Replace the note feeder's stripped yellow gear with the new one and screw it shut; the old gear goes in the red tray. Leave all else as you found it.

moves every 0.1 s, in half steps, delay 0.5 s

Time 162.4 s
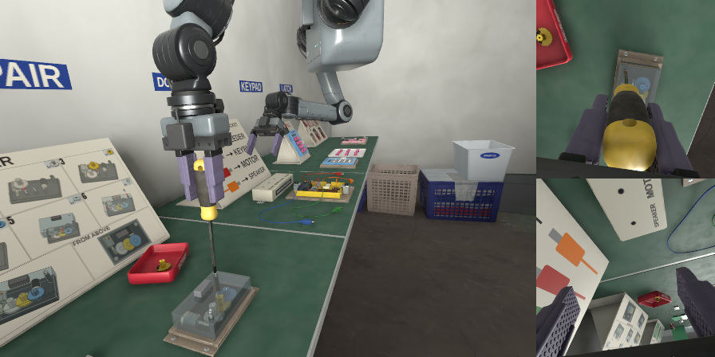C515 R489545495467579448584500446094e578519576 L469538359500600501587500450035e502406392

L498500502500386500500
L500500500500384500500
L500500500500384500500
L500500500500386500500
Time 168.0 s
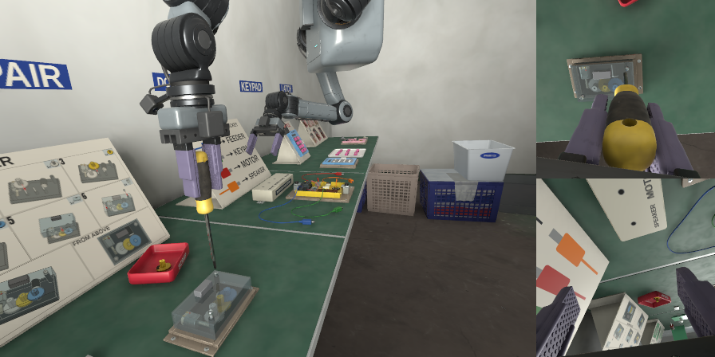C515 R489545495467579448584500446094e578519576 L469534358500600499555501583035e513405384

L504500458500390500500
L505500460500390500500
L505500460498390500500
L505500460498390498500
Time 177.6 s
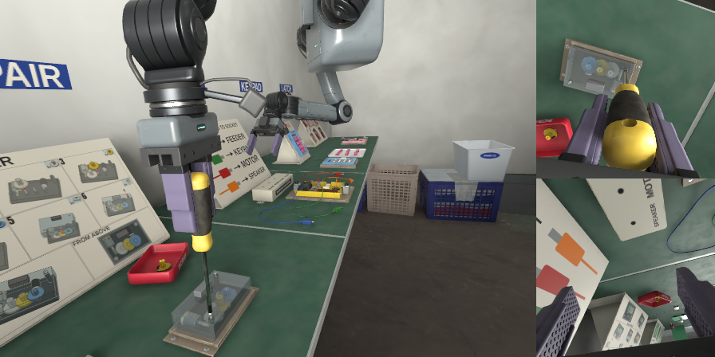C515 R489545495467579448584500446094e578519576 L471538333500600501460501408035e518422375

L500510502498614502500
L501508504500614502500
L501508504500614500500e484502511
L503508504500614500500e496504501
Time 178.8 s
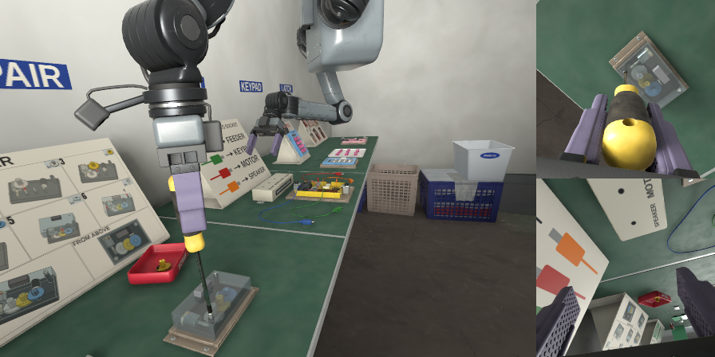C515 R489545495467579448584500446094e578519576 L471538333500600500487500599035e507416383

L504508497498614500500e496504501
L502508498498614500500
L502508500498614500500
L502508500496614503500
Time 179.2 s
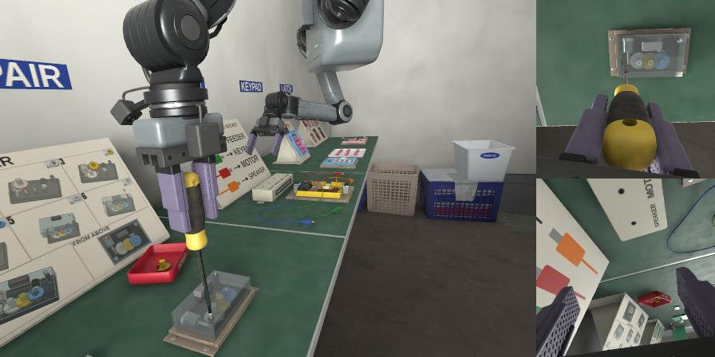C515 R489545495467579448584500446094e578519576 L471538334500600501567500574035e507416383

L500508500496606503500
L500498500498566500500
L500490500498516500500
L500488500498458500500
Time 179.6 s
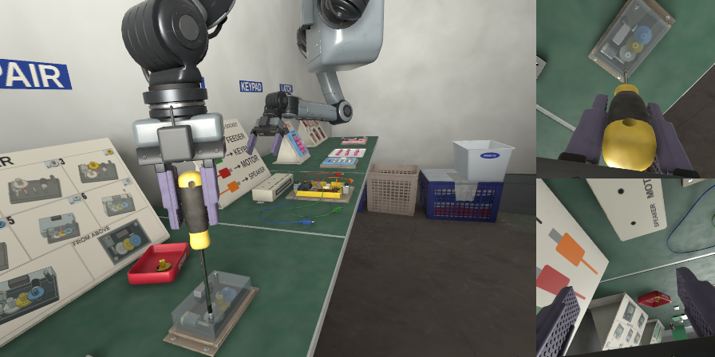C515 R489545495467579448584500446094e578519576 L471538334500600501600500497035e506417384

L500492498500410500500
L500498500500390500500
L500500500500388500500
L500500500500390500500
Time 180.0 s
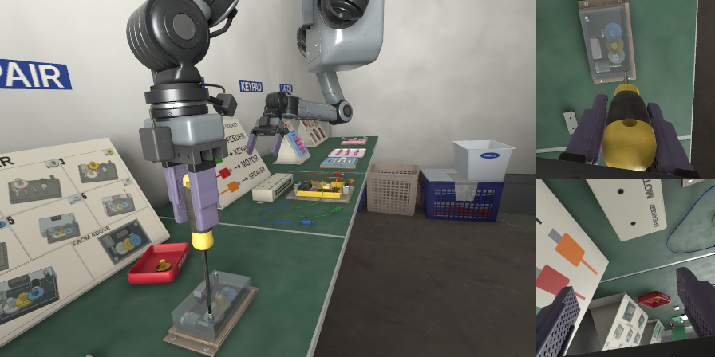C515 R489545495467579448584500446094e578519576 L471538334500600501574500433035e500418388

L500500500500390500500
L500500500500388500500
L500500500500388500500
L500500500500390500500
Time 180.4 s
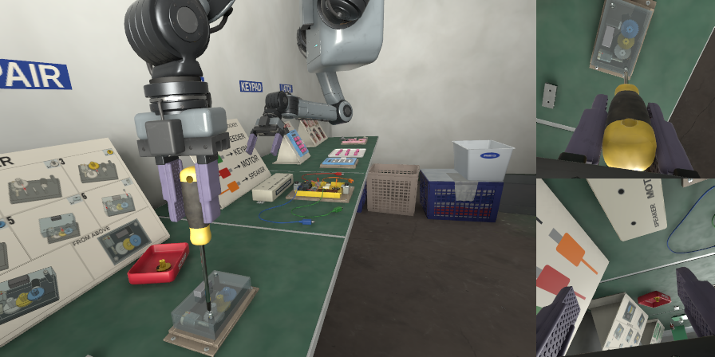C515 R489545495467579448584500446094e578519576 L471536333500600500598500483035e504415386

L498498500500390500500
L498498500500388500500
L500500500500388500500
L500500500500388500500e520512488
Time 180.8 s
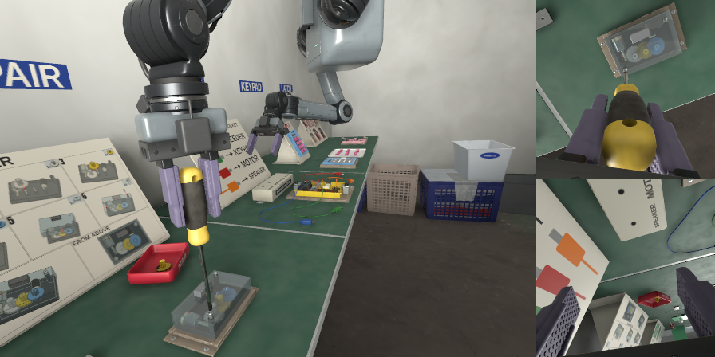C515 R489545495467579448584500446094e578519576 L471536334500600500578500563035e511415381

L500500498498388500500
L500500500500390500500
L500500500500390500500
L500500500500388500500
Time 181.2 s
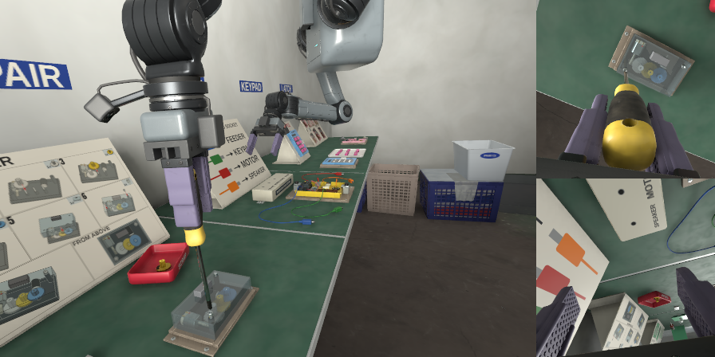C515 R489545495467579448584500446094e578519576 L471536334500600500503500600035e517418377

L500500500500388500500
L500500500500388500500
L500500500500388500500
L500500500500388500500e504510497
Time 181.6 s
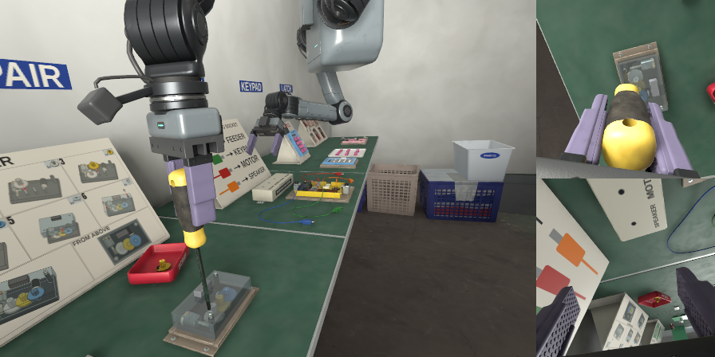C515 R489545496467579448584500446094e578519576 L471536334500600500426500567035e521422374

L500500500500388500500e498502500
L500500500500390500500e498500500
L500500500500390500500e500500500
L502500500500388500500e502500500
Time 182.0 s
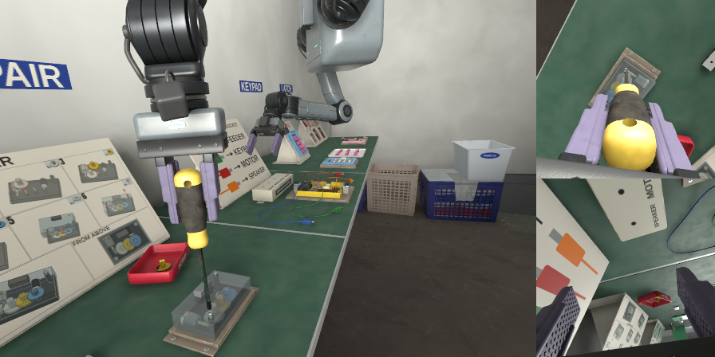C515 R489545495467579448584500446094e578519576 L471536334500600500401500488035e525427372

L500500500500388500500e500500500
L500500500500388500500e500498500
L498500500500388502500e502498500
L498498500500388502500
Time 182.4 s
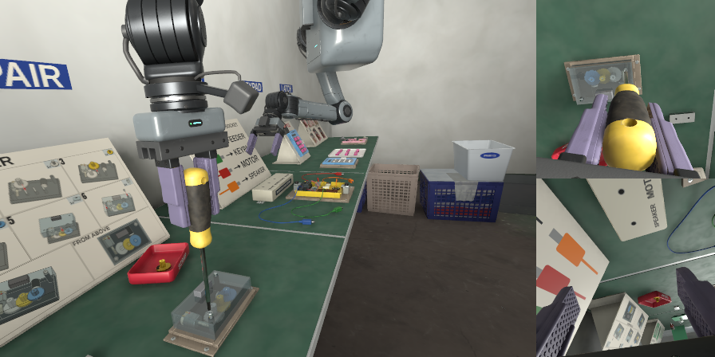C515 R489545495467579448584500446094e578519576 L471536334500600500444500417035e525428371

L500498500500394500500
L500500500500434500500
hold
hold
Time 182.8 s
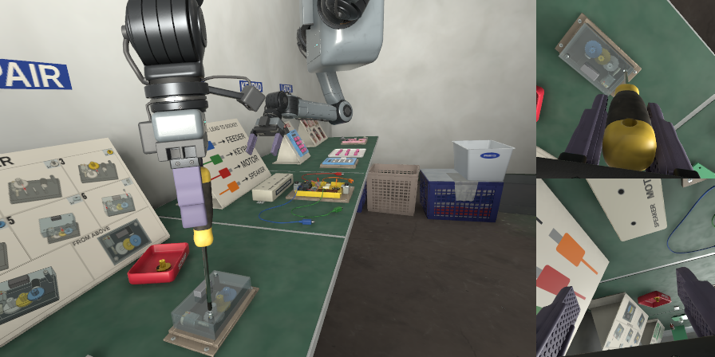C515 R489545495467579448584500446094e578519576 L471536334500600500527499404035e525428371

L500500500500500500500
hold
hold
L502500500
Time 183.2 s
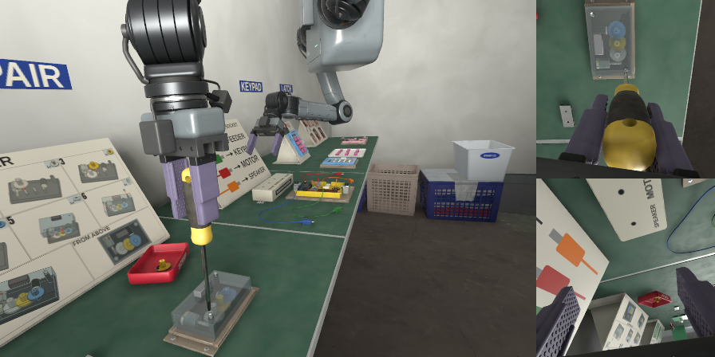C515 R489545495467579448584500446094e578519576 L471536334500600500583500444035e526430371

L502502500
L502510500
L500516500500508500500e489500504
L498512500500546500500e481480510
L500508502500588500500
L502508502498608500500
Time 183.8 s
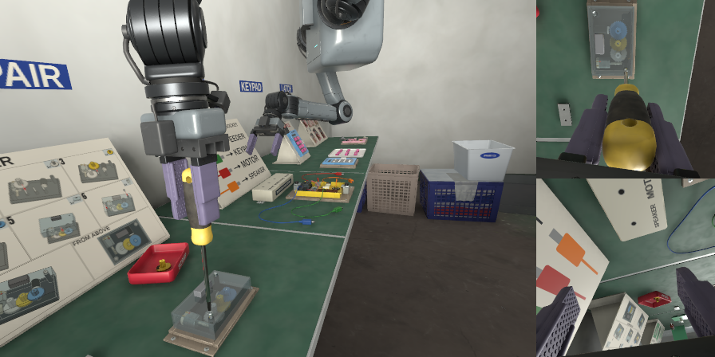C515 R489545495467579448584500446094e578519576 L471536334500600500584500445035e527430371

L502510502498612500500
L502510502500612500500
L500510502500612500500
L500510502498614500500
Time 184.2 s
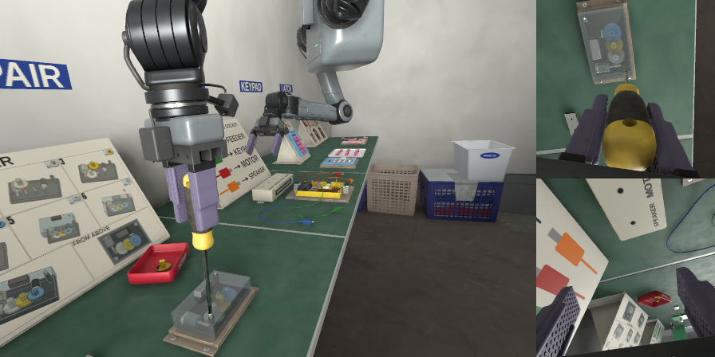C515 R489545495467579448584500446094e578519576 L471538334500600501568500427035e524428372

L503510504498614502500
L502510502498612502500
L500510502500612500500
L500510502498612500500
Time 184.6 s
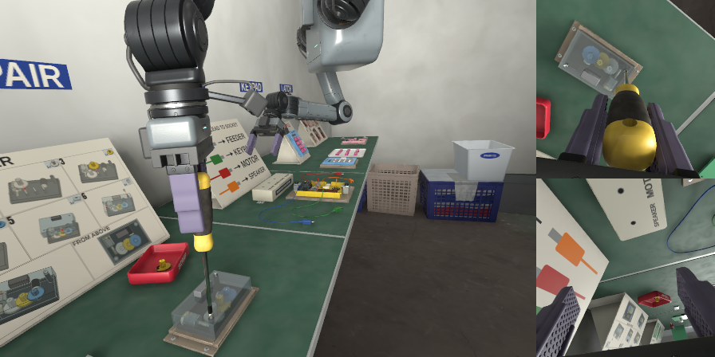C515 R489545495467579448584500446094e578519576 L471538333500600501491501400035e521424374

L501510504498612500500
L501510504498612500500
L503510504500612500500
L503508504500612500500
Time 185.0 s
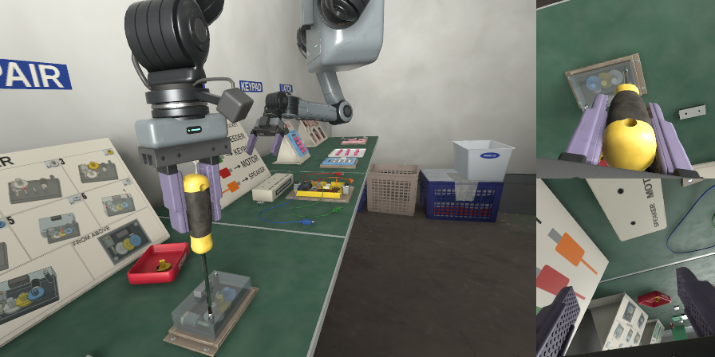C515 R489545495467579448584500446094e578519576 L471538333500600500419500442035e516419377

L503508504500612500500e485502509
L503510504500612500500e494506501
L503510504500612500500e500506498
L503510504500612500500e500506498
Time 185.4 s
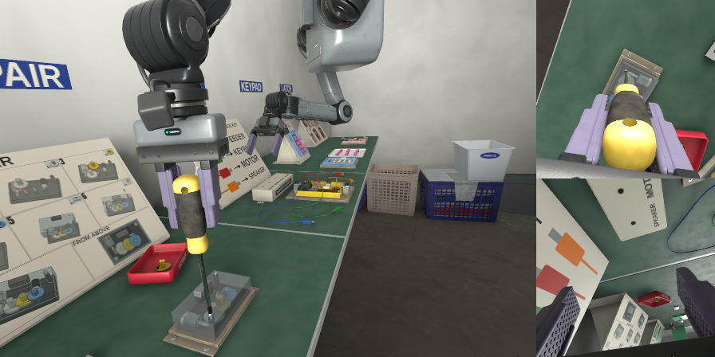C515 R489545495467579448584500446094e578519576 L471538333500600500403500523035e510417381

L503510504500612500500e498506498
L504508501500612500500e501506496
L504508501500612500500e502504498
L504508501500612500500e498504500
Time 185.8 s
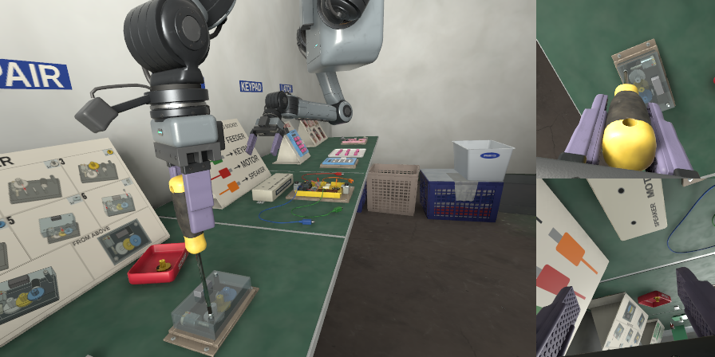C515 R488545495467579448584500446094e578519576 L471538333500600500453500588035e507416384

L504508501498612500500e496504501
L502508502498612498500e498504500
L502508502498612498500e494506501
L502510500498612500500e483506509
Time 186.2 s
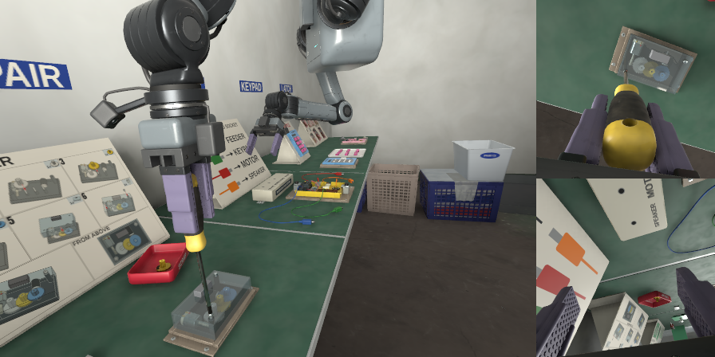C515 R488545495467579448584500446094e578519576 L471538333500600500535500594035e507416383

L504510499498612500500
L502510500498612500500
L500508502498604500500
L500498502498566500500
